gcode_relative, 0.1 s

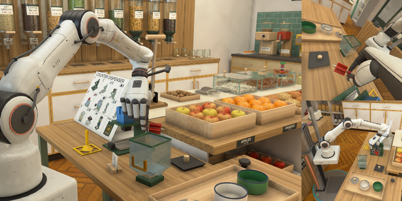R 639 17 133, 5 -6 -100, -91 -41 -2, 0, tips 21 49 176, 24 79 178, 9 62 94, -14 58 83, -30 58 75. Base. Camera -333 -707 515, 79 57 -23, 58 -81 1

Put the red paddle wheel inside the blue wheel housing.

G91 G1 X-0.6 Y14.3 Z20.2 A-0.1 B-0.2 C5.0 S0.0
